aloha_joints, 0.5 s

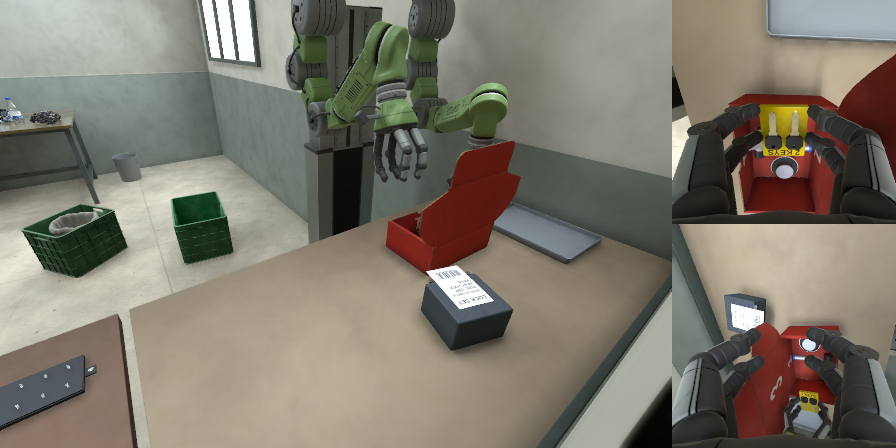R joints 0 -29 65 97 119 148 -57, 463 -200 251, 34 -1 -94, -94 5 -34, 50, tips 19 -33 146, 18 33 146, -18 33 146, -18 -33 146. L joints -21 -13 53 70 116 147 -37, 451 77 121, 0 8 -100, 100 6 0, 51, tips 19 33 146, 18 -34 146, -18 -33 146, -18 34 146. Torso joints 832. Base. Camera 940 -636 488, -75 44 -50, 50 87 1
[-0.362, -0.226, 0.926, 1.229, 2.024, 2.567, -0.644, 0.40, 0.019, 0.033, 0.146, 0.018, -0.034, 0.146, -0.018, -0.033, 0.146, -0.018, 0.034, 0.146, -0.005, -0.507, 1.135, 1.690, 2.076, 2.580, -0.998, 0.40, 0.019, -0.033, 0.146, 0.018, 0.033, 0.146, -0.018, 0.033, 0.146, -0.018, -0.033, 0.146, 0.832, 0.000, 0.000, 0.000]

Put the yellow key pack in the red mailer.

[-0.421, -0.101, 0.657, 1.250, 2.219, 2.322, -0.396, 0.29, 0.019, 0.025, 0.144, 0.018, -0.020, 0.143, -0.018, -0.021, 0.144, -0.018, 0.020, 0.143, -0.005, -0.509, 1.138, 1.689, 2.075, 2.581, -1.000, 0.40, 0.019, -0.033, 0.146, 0.018, 0.033, 0.146, -0.018, 0.033, 0.146, -0.018, -0.034, 0.146, 0.832, 0.000, 0.000, 0.000]
